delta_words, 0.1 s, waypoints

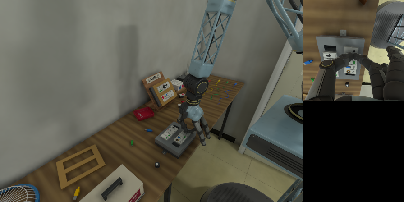R 187 554 588, -1 100 1, 76 1 -65, 0, tips 0 -11 174, 30 102 173, 0 7 177, -30 104 172. Camera 1431, -1 53 85, 100 2 0

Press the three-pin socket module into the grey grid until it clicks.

R away 5 tipnear 1 tipright 1 open 4t500494501i500517489m500507500r500515490
